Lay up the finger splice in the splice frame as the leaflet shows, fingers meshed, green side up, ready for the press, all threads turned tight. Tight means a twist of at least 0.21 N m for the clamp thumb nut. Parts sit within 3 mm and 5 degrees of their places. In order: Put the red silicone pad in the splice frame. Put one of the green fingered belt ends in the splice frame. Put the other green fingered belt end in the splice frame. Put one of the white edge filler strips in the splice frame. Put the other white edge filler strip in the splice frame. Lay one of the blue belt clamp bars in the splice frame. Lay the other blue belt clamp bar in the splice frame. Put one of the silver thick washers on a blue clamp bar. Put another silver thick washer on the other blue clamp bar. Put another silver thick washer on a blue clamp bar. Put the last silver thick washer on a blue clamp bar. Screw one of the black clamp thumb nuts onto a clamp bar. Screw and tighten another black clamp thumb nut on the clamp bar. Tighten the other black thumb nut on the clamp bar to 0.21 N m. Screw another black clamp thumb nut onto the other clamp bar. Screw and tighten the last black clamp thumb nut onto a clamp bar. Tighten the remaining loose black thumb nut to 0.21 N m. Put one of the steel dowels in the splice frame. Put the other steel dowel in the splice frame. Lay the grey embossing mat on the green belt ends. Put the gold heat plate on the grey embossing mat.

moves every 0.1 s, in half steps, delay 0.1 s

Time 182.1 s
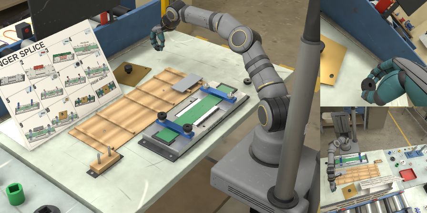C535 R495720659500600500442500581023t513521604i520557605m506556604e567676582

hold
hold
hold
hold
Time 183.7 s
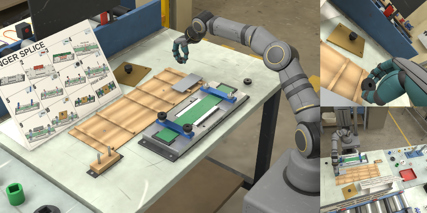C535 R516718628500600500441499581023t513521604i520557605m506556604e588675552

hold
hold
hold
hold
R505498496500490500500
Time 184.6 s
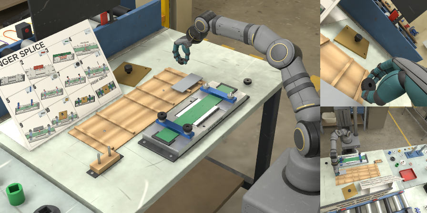C535 R517719626500600500431500572023t513521604i520557605m506556604e591674553

R547492442500410500500
R555492433499408502500
R559492426499410502500i499494499m500496500
R567496416497418501500e583508506
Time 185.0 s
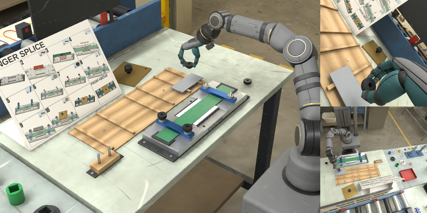C535 R526718615500600501404500528023t513521604i520557605m506556605e606674555

R570498411498430499500e586502496
R565504415498448499500
R556510426498464499500
R538516448498478499500
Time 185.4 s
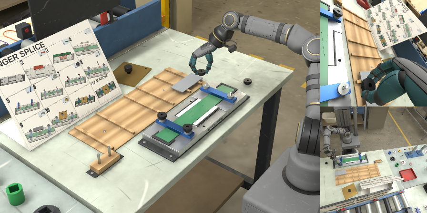C535 R534718603500600501400500498023t513521604i520557606m506556606e617674554

R523520470
R511516486
hold
hold
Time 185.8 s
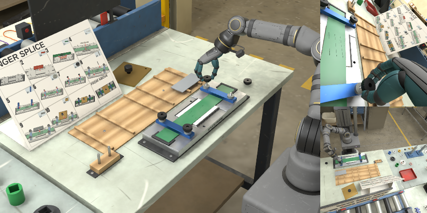C535 R538721598500600500400500491023t513521604i520557606m506556606e623673552

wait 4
R497500501
R495502501
R495504501
R496508500
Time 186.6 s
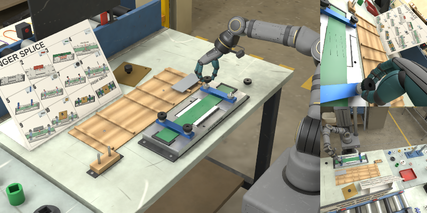C535 R538721598500600500400500491023t513521604i520557606m506556606e623673552

R498510499
R498510499
R500510500
R500512500
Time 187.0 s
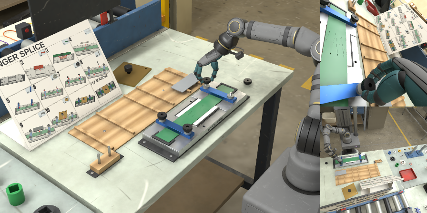C535 R538723598500600500400500491023t513521604i520557606m506556606e623674553

hold
hold
hold
R500500500500544500500
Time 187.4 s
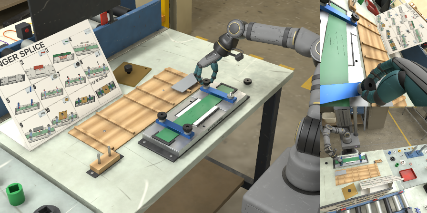C535 R538724598500600500400500491023t513521604i520557606m506556606e623674553

R500500500500588500500
R500500500500626500500
R500500500500632500500t502507499i499495499m499497499
R499500502501600503500t501503500i500499500m500499500
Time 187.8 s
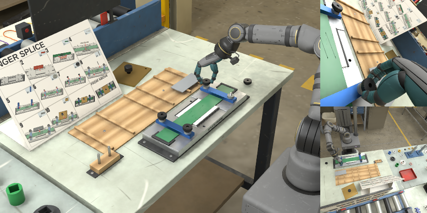C535 R537724598501600500403501526023t512521604i520556605m506556606e622664545

R498498503502558504500t501500500i500501500m500501500
R493498508t501499500i500502500m501502500
R486498508t501499500i500503500m500502500
R477498503500498500500t501498500i500503500m500503500
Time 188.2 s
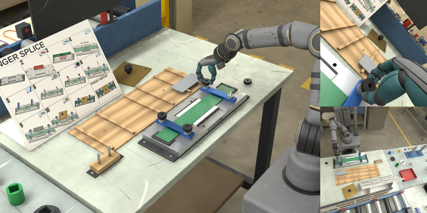C535 R537724598500600500423500564026t511519605i520557606m506557606e613653532

R470498496500492500500t502497500i500506500m500507500
R465500495500488500500t503497500i500506500m500507500
R461500500500486500500t504500500
R463500511500486500500t504503499
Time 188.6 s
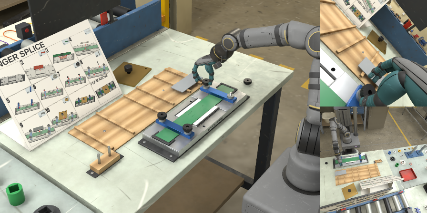C535 R533724598500600500421500562044t511508605i520564606m506564606e611655535

R467500520500484500500t503506499
R481500528500484500500t501508499
R492500533500484500500t498509499
R506500532502484501500t495509500
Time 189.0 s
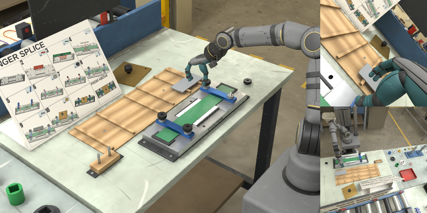C535 R529724600500600499417500556045t518508604i520565606m506565606e610658539

R520500529502484501500t492507500
R531502519500484500500t491502500
R535502507501484498500t489497500
R535504493501484498500t491492501
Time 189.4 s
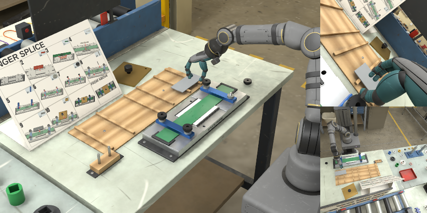C535 R530723604499600500413499550030t517523603i520565606m506565606e613661543

R530502481500484500500t493488502
R522502471500484500500t497486502e534504495
R512502465500484500500t501487501
R497500466500484500500t504490501
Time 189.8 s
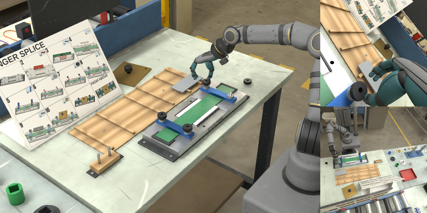C535 R535724602500600500409500541039t505514604i520565606m506565606e619662543

R486500468500486500500t505494500
R474500477498486499500t505501500
R468500488498486499500t504504500
R465500500500484500500t502506500
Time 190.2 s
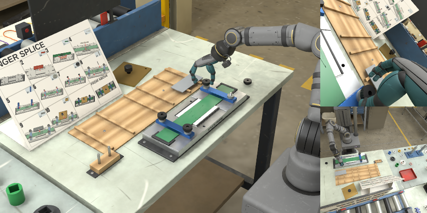C535 R534724597500600500406500535046t510507604i520565606m506565606e619662543

R466500510500484500500t502509500
R472500520500486500500t500511500
R481500528500486500500t497512500
R497500533502486501500t494511499
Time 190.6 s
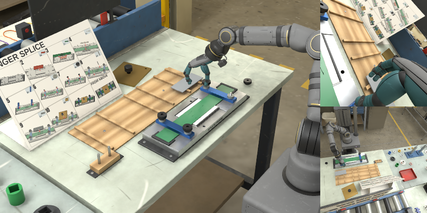C535 R529724597500600500404500527045t518508605i520565606m506565606e616665547

R510502534502484501500t492507499
R524502526502484501500t491502499
R532502517500484500500t492497500
R536502503500486500500t494494501
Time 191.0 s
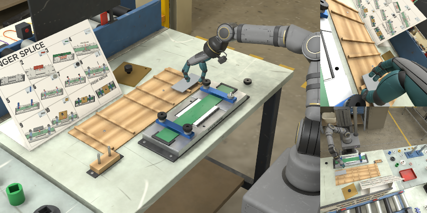C535 R529724602500600500402500518029t513524603i520565606m506565606e617670551

R535502493500486500500t497491502
R530502481500486500500t500488502
R522502471500484500500t503488502
R509502466498484499500t506489501
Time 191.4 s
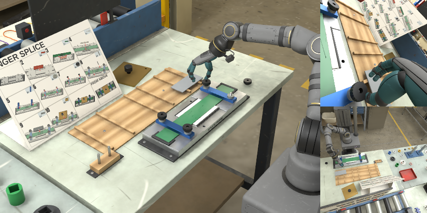C535 R534724601500600500401499511035t505517604i520565606m506565606e621670550

R498500464498486499500t508493501
R484500469500486500500t509497500
R475498476500486500500t508501500
R468500488500486500500t504503500
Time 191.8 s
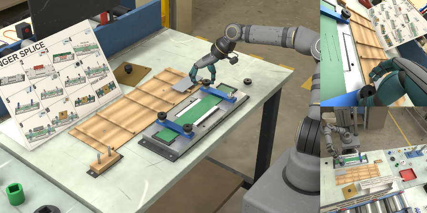C535 R534724596500600500400500503045t512507605i520565606m506565606e622670550

R466500498500486500500t502506500
R469500512500486500500t500506500
R476500521500486500500t497507499
R487500529t495508499
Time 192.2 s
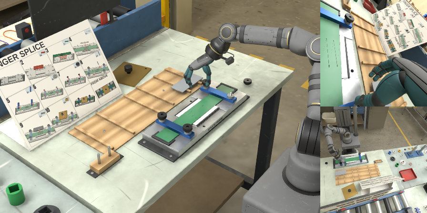C535 R529724594500600500400500495045t519508605i520565606m506565606e618672552

R500502535t493507499
R514502534t492502500
R526502530500498500500t490498500
R535502519t489494501
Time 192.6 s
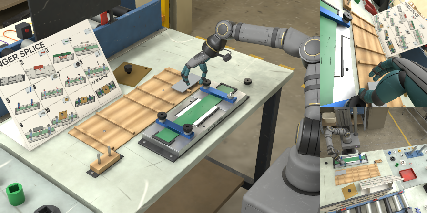C535 R528724598500600500400500491031t519521603i520565606m506565606e615675555

R543504507t490489502
R539502493t494485502
R530502481t500484502
R519502481t504487501e526496492
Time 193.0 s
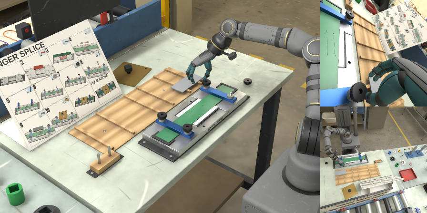C535 R533724600500600500400500491033t505520603i520565606m506565606e618675555

Rt507492501
R505500496t506499501
Rt504504500
Rt502506500
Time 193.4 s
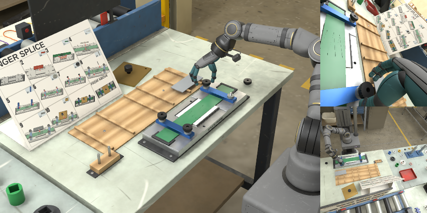C535 R535724598500600500400500491046t510507605i520565606m506565606e621674553

Rt501505500
R498500499t501504500
R496500488t501504500
R492500479t501505500
R482500475
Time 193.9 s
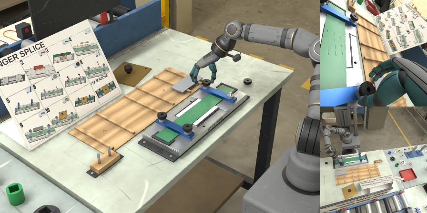C535 R535724597500600500400500491042t512511605i520565606m506565606e622674553

R473500479
R463500487t502507499
R462500498t501509499
R464500513t499510499
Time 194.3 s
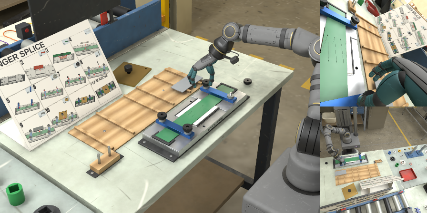C535 R532725594500600500400500491044t515509605i520565606m506565606e620673553

R473500526t496509499
R485500533t494506499
R499502537t493501500
R515502533t493498500
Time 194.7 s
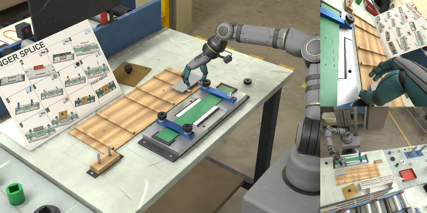C535 R528724596500600499400500491033t517520604i520565606m506565606e616675555

R526502527t494495501
R535502516t495492501
R537502504t497489501
R536502491t500486502
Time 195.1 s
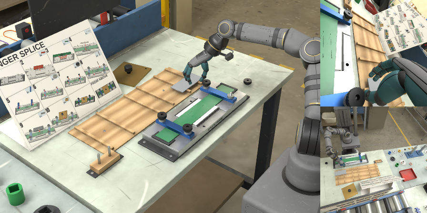C535 R531725600500600500400500491029t508524603i520565606m506565606e617676555

R530500478t503487502
R516500470t507489501
R502500466t508494500
R485500470t506498500
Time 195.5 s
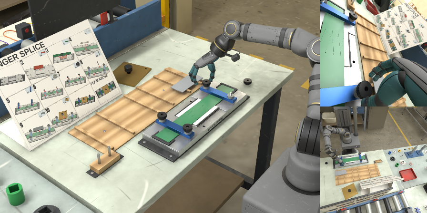C535 R535725597500600500400500491044t510508605i520565606m506565606e621674553

R474500477t504502500
R468500488t501505500
R465500500t499507500
R467498513t498509500
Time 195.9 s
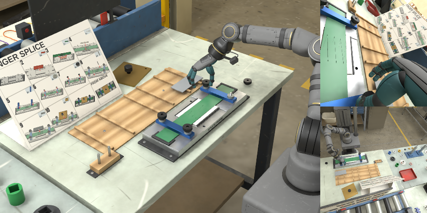C535 R532725594500600500400500491046t515506605i520565606m506565606e620673552

R474500524t496509500
R485500533t493510500
R500502539t490506499
R513502536t489502499
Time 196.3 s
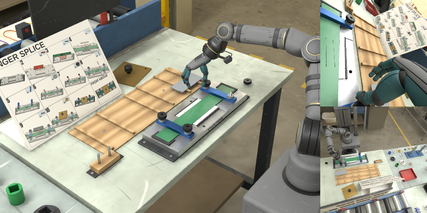C535 R527724596500600499400500491034t518519605i520565606m506565606e615675555

R525502532t491497500
R524502526t494493500
R515502525t496491501
R508502519t499489501
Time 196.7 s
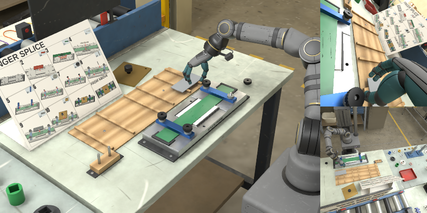C535 R530725601500600500400500491031t509522603i520565606m506565606e615676556

Rt503495501
Rt505498501
Rt505500500
hold
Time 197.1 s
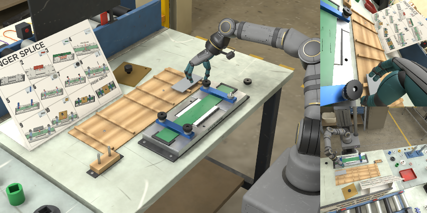C535 R531725603500600500400500491040t510513605i520565606m506565606e615677556

hold
R500486500i500501500
R502474501500502500500
R506468506500510500500
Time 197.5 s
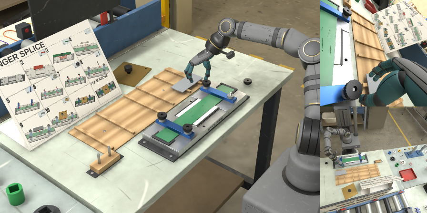C535 R531724603500600500400500491040t513513604i520565606m506565606e615677556

R516472512500522500500e515482486
R534484525500546500500e532466470
R553494536500570500500e541450455
R569504544502588501500e537436438
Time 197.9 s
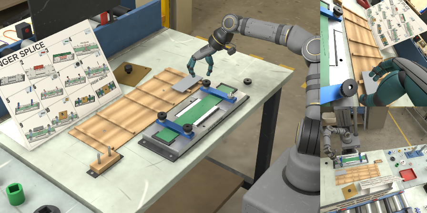C535 R534720605500600500400500506040t513513604i520566606m506565606e617674554

R581510548502598501500e524428428
R589516549502600501500
R597518549500598500500
R606520545500594500500
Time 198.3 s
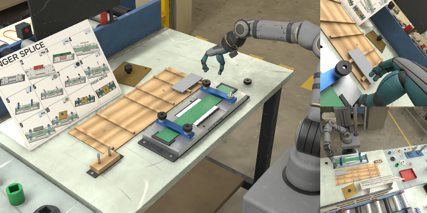C535 R547722612500600500417500555040t513513604i520566606m506565606e621663544

R613520540500590500500
R623522532501582498500
R629524526501574498500
R624528519501560498500
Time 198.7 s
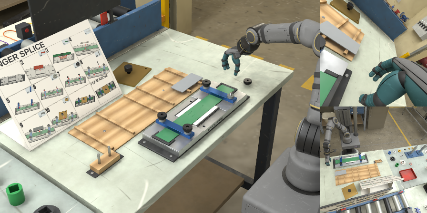C535 R565726618500600500452500588040t513513604i520566606m506565606e617654533

R611530513500548500500
R579530505500530500500
R547528503500518500500
R522520502
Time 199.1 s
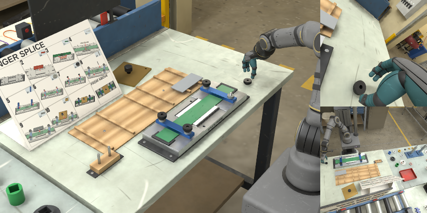C535 R581730620499600500475500597040t513513604i520566606m506565606e615652528

hold
hold
hold
hold
R495502501
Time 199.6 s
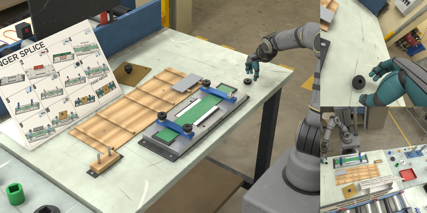C535 R583732620500600500477500597040t513513604i520566606m506565606e615652528

R488504504
R481512505
R477518507
R481524505
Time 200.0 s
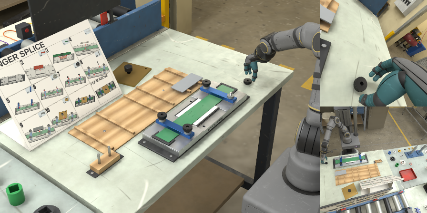C535 R581734620500600500477500597040t513513604i520566606m506565606e614652530

R486528503t500503500i500497499m500496499
R495528501t500505500i500494499m500494499
R497524501i500495500
Rt500504500i500496500m500495500
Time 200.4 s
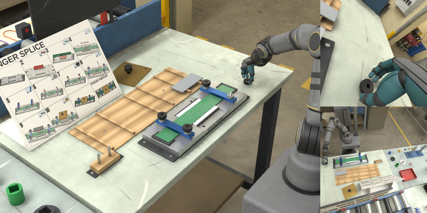C535 R579738621500600500477500597031t513517604i520561605m506561605e613653532

Rt500504500i500496500m500496500
Rt500504500i500496500m500496500
Rt500504500i500496500m500495500
Rt500499500i500496500m500501500
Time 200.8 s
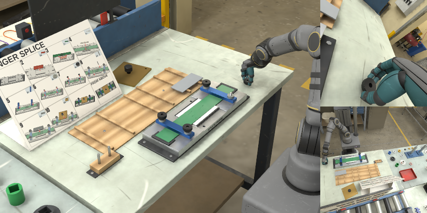C535 R579739621500600500477500597025t513520605i520557605m506557605e613653532

Rt500503500i499500500m500499500
R500498500t500508499i499499500m499497499
R500488500t501511497i499498499m499495498
R499474497t500508498m500497499
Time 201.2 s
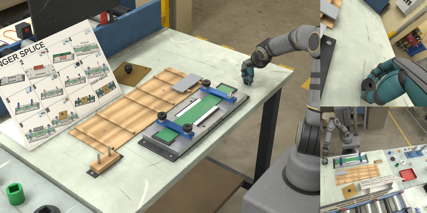C535 R579739621500600500477500597024t513521605i520557605m505557605e613653532

R501462482t500508498i500495499m500495499
R507456462501498498500
R511456432500490500500
R510458410498482499500t500509498i499495499m500495498
